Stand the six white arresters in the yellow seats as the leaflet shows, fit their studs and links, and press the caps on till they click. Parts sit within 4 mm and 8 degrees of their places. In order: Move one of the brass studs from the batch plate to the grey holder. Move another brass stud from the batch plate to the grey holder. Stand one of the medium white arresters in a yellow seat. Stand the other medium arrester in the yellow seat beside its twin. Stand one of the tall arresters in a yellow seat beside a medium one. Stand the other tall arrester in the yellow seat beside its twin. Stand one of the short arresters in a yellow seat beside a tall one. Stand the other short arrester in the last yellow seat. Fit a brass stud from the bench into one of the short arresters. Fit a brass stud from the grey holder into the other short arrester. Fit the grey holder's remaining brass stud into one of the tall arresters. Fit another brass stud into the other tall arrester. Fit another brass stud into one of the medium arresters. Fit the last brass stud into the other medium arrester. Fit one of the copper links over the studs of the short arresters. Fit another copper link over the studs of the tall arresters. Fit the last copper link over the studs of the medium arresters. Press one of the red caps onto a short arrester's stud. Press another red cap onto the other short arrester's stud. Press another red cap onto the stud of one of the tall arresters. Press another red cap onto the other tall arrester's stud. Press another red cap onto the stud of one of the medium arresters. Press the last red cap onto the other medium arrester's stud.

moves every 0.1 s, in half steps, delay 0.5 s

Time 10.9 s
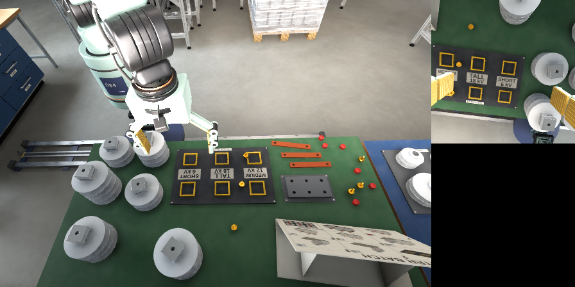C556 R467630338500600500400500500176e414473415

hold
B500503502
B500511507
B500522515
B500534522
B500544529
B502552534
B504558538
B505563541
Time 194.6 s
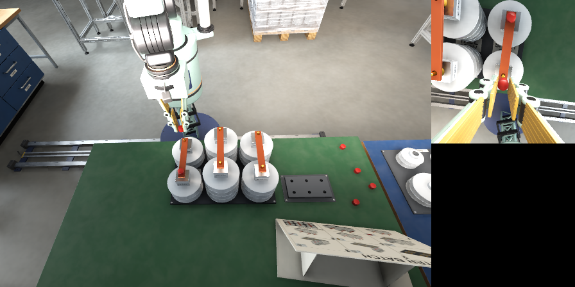C556 R459648377500600500400500500021e449455424

R500540500
R500540498
R500526500
hold
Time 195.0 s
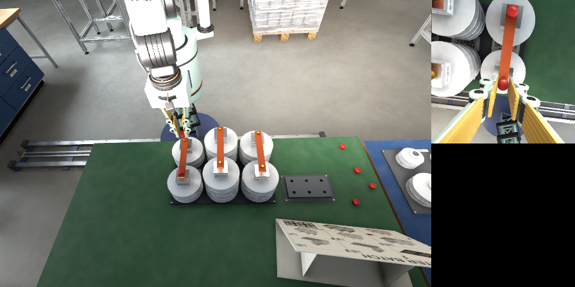C556 R459658377500600500400500500021e451462414

R500506500
R500502500
R500500500
hold
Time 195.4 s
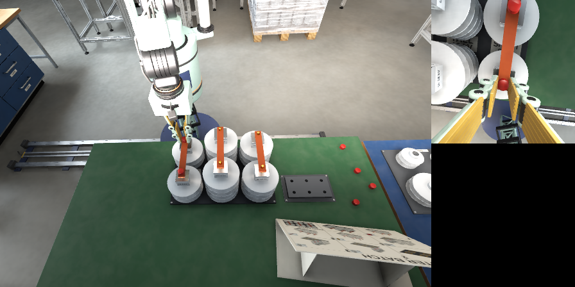C556 R459666377500600500400500500022e453467407

hold
R500500500500500500521
hold
hold
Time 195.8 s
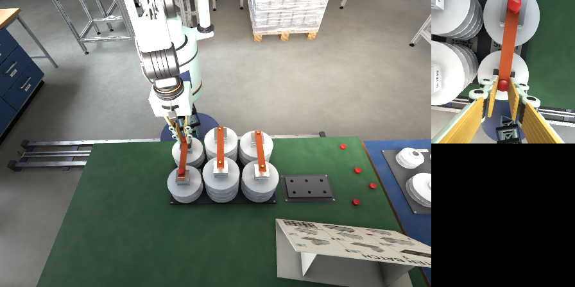C556 R459666377500600500400500500021e453468406

hold
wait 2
R502484500
R508454498
R529432492
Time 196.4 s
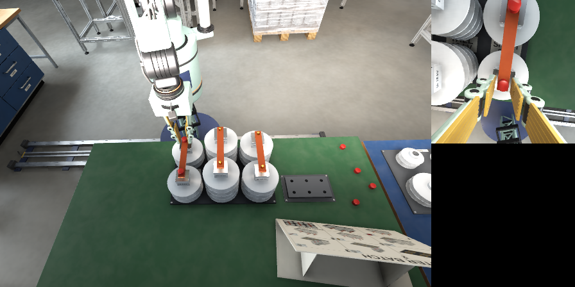C556 R459666377500600500400500500039e453468406

R558426483
R582434474
R596444470
R604458469
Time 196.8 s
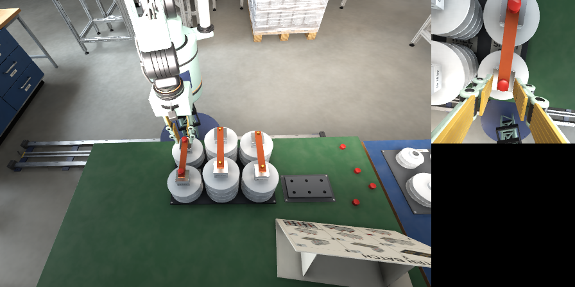C556 R459666377500600500400500500042e453467407

R608472468
R610486467
R611500465
R613512465
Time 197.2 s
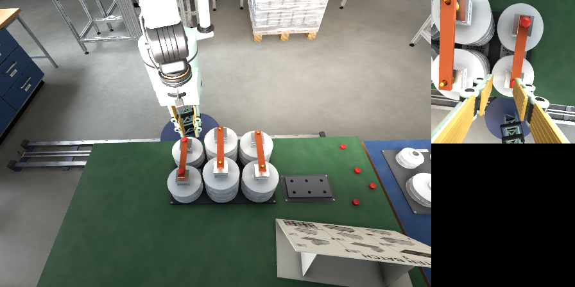C556 R469651374499600499400499500042e456458421

R611516465
R611520465
R611524467
R611526467
